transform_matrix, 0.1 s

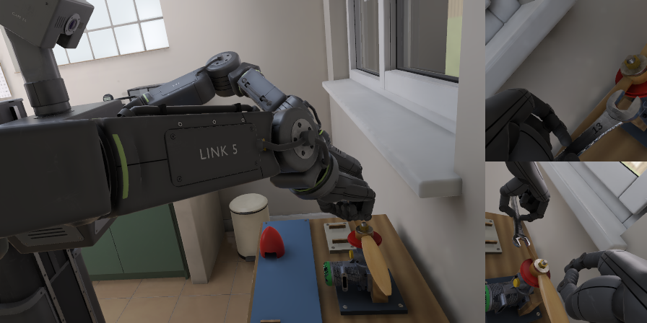R 535 -170 184, 3 11 -99, 83 55 9, 0, tips 27 65 79, 24 92 102, 4 34 54, -8 32 49, -18 31 46. L 587 22 131, 0 0 -100, -97 26 0, 4, tips 15 -25 91, 16 -47 92, 5 -37 54, -9 -35 49, -18 -34 44. Base. Camera 450 -599 448, -9 94 -31, 99 5 -15
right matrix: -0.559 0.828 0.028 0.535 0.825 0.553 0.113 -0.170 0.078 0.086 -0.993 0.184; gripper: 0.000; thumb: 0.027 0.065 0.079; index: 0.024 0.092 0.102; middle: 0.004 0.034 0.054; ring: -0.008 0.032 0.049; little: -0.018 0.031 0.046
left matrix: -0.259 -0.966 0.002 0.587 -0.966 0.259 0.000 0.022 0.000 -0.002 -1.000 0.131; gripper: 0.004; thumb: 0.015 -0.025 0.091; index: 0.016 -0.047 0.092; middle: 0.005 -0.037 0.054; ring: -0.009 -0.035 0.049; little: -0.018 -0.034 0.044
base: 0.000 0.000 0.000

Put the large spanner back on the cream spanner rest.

right matrix: -0.357 0.934 0.017 0.519 0.933 0.356 0.044 -0.170 0.035 0.031 -0.999 0.192; thumb: 0.027 0.066 0.079; middle: 0.004 0.033 0.054; little: -0.018 0.031 0.045
left matrix: -0.208 -0.978 0.001 0.552 -0.978 0.208 0.000 0.056 -0.001 -0.001 -1.000 0.119; gripper: 0.000; thumb: 0.015 -0.028 0.089; index: 0.017 -0.042 0.090
